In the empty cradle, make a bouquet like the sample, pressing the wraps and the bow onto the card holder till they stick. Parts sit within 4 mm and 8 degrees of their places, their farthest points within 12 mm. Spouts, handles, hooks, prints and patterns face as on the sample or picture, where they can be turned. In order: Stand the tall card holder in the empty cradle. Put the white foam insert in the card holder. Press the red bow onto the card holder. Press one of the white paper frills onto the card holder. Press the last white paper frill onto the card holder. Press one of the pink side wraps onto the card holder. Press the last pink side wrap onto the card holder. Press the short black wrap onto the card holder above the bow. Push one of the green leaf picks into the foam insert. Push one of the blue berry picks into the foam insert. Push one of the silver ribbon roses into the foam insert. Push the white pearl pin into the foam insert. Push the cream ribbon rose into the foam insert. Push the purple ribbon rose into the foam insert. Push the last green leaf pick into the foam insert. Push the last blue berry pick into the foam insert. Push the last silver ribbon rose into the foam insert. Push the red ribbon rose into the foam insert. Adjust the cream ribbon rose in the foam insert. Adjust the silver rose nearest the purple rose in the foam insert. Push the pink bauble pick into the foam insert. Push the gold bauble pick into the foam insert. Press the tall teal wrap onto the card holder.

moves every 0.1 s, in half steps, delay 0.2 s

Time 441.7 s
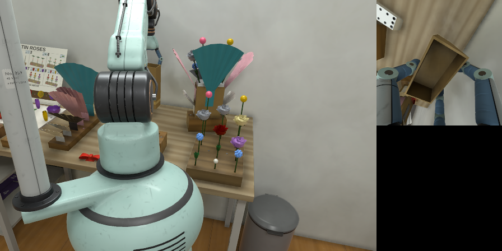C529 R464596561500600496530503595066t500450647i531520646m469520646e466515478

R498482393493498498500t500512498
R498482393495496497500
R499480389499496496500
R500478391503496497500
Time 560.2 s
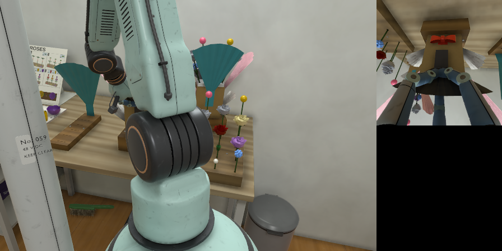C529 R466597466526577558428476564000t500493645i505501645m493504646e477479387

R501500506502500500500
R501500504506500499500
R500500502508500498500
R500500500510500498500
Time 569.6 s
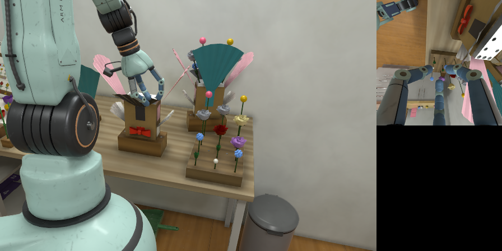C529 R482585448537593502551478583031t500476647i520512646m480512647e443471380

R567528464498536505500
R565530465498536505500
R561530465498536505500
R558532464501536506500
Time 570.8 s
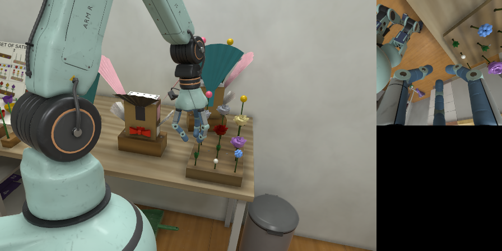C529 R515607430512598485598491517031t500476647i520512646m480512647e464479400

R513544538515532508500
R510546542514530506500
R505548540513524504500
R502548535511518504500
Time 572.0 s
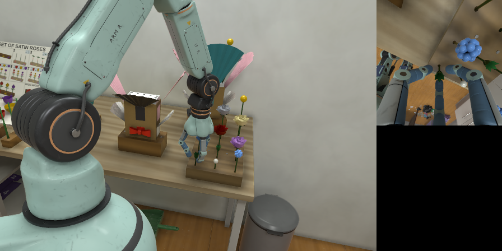C529 R519632443500600499598500480031t500476647i520512646m480512647e483495416

Rt500504500i498499500m502498499
Rt500505498i494497498m507496497
Rt500505500i496498500m505497500
Rm503498501
Ri498499501m502499501
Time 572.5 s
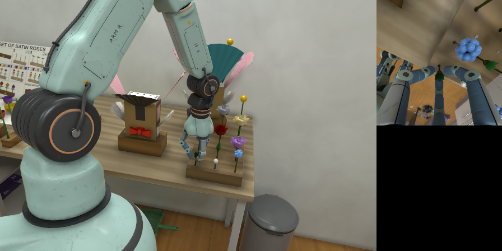C529 R519632443500600499598500480020t500482646i516509646m485509645e483495416

Rt500504500i496498500m503498500
Rt500502499i498499499m503498499
Rt500505497i493496496m508496496
Rt500508495i489493493m512493493
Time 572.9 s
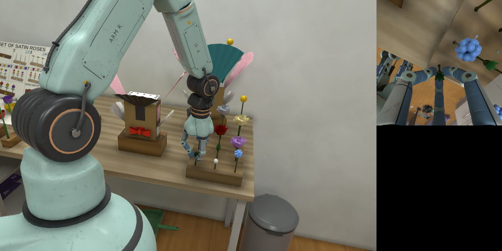C529 R518632443500600499598500480012t500486646i513508647m488507647e483495416

Rt500508496i489493494m511494493
hold
Ri493496496m506497496
hold
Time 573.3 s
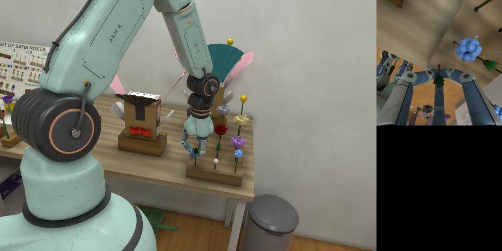C529 R518632443500600499598500480000t500491644i507504643m495503643e483495416

hold
R500488500t500506497
R498472501
R500454500
R501440497
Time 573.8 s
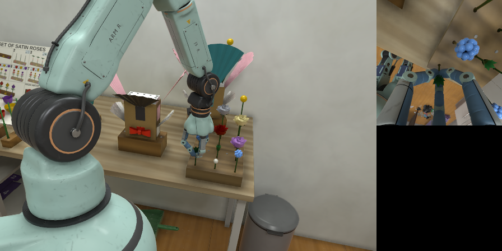C529 R518630443500600499598500480000t500491644i507504643m495503643e482494416

R507424496
R515412495501500502500
R518404491
R517398489501500502500
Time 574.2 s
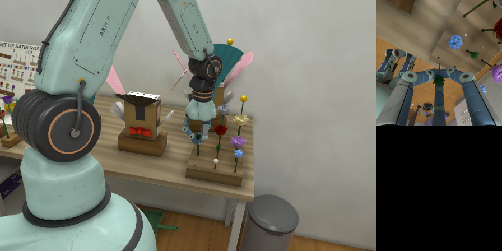C529 R519615443500600499598500480000t500491644i507504643m495503643e477487409

R512396485501500502500
R508394485501500502500
R497396486502500504500
R488398490502502504500
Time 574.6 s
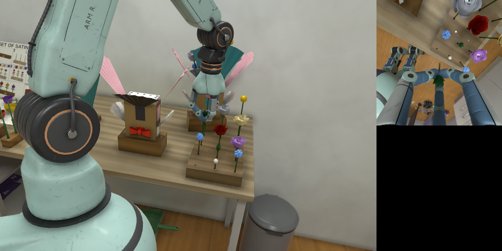C529 R523592440498600501598502480000t500491644i507504643m495503643e469479398

R477404498502500504500
R464420509503500505500
R450438530505500509500
R440456546506500512500
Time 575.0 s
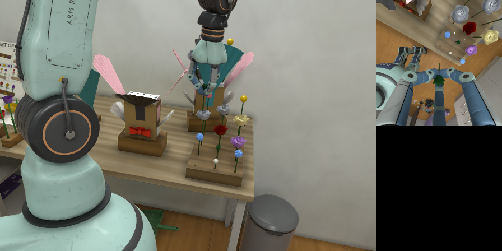C529 R519571438496600503598504480000t500491644i507504643m495503643e459474389

R431476562509500513500
R426494571507498514500i494495496m505496497
R424508576508498516500
R429520576508500516500
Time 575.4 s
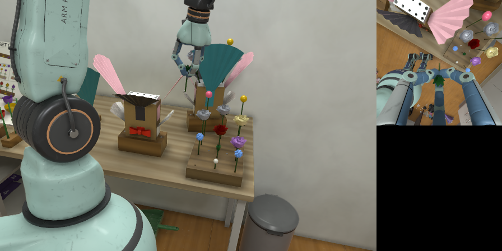C529 R507563447489599508597512480000t500491644i507504643m495503643e454473386

R432530575509500518500
R443536569509500518500
R459542557507502514500
R475542540505502509500
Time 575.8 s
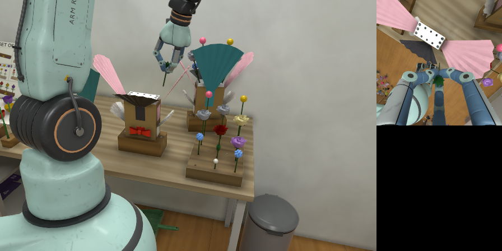C529 R489567466477596513595526482000t500491644i507504643m494503643e455474392

R486534521503500505500
R490526512502500504500
R496516504
R499508503
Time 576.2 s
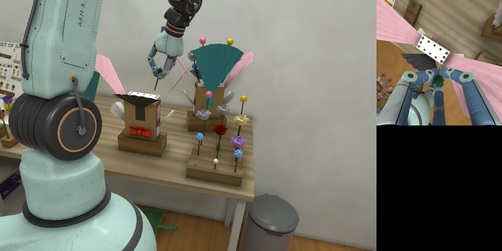C529 R484575473471594515593532482000t500491644i507504643m494503643e458477399

hold
hold
R500500500
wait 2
R506508495
R512516489
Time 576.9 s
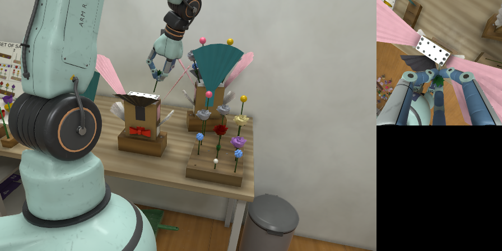C529 R483576474470594516593532482000t500491644i507504643m494503643e458478400

R508516494
R500514500
R496512502
R496508502
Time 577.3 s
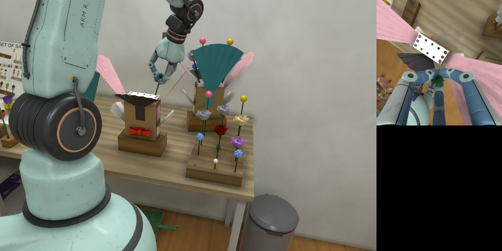C529 R485579473470594516593532482000t500491644i507504643m494503643e459478400

R496508502
R498510501
R498510501
R496512502
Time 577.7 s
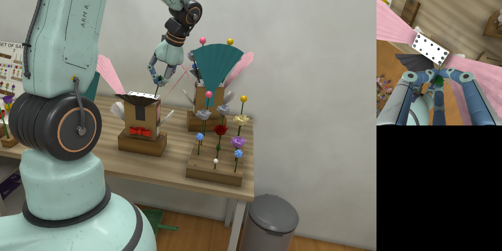C529 R484580473470594516593532482000t500491644i507504643m494503643e459478401

R495520503
R495526503
R493532504i494495496m505498497
R491536505
